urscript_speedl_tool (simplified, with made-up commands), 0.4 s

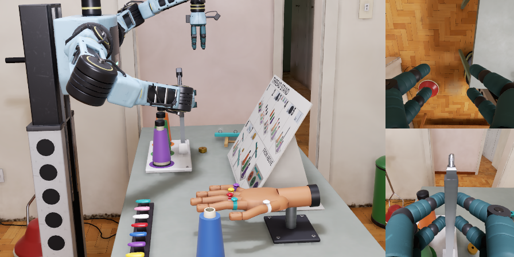R -46 320 1488, -2 23 97, 100 -3 3, 7, tips 19 -11 130, 19 13 131, -19 12 131, -19 -11 131. L 18 200 1985, 0 100 0, 4 0 -100, 50, tips 19 33 131, 19 -33 131, -19 -33 131, -19 33 131. Base. Camera 510, -1 27 96, 100 3 0

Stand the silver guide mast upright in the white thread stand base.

right: speedl(in_tool([-0.007, -0.001, 0.001, 0.01, 0.00, 0.02]), a=5)
right: rq_move(255)
right: set_thumb([0.000, 0.000, 0.000])
right: set_index([0.000, 0.000, 0.000])
right: set_middle([0.000, 0.000, 0.000])
right: set_ring([0.000, 0.000, 0.000])
left: speedl(in_tool([0.000, 0.000, 0.000, 0.00, 0.00, 0.00]), a=5)
left: rq_move(141)
left: set_thumb([0.000, 0.000, 0.000])
left: set_index([0.000, 0.000, 0.000])
left: set_middle([0.000, 0.000, 0.000])
left: set_ring([0.000, 0.000, 0.000])
set_base([0.000, 0.000, 0.000])
